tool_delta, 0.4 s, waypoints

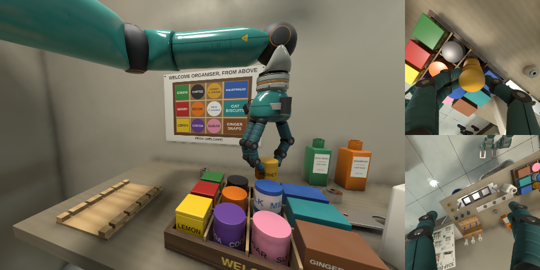R 470 -209 -7, 0 100 1, -76 -1 65, 126, tips 0 -75 146, 12 74 147, -12 74 147. L 142 99 286, 0 100 0, 95 0 30, 37, tips 0 28 145, 12 -26 146, -12 -26 146. Base. Head 40 8. Camera 218, 0 14 99, 100 0 0

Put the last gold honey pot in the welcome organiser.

R500500500 L501500528501500500485t500482494i500516496m500515496 B500500500
